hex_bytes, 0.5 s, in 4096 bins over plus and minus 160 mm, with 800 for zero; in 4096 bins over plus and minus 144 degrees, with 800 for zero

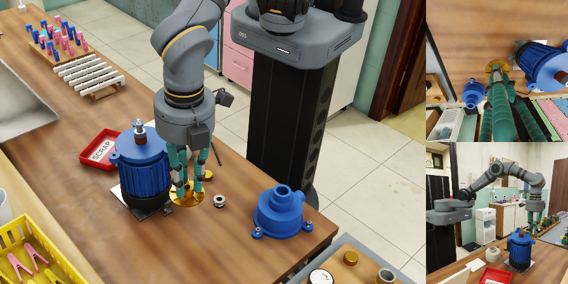R -42 604 597, 0 100 1, -99 0 13, 24. Base. Camera 732, 1 64 77, 100 -1 0

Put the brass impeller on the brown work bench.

8C96EAC2A804802800DBE800800800
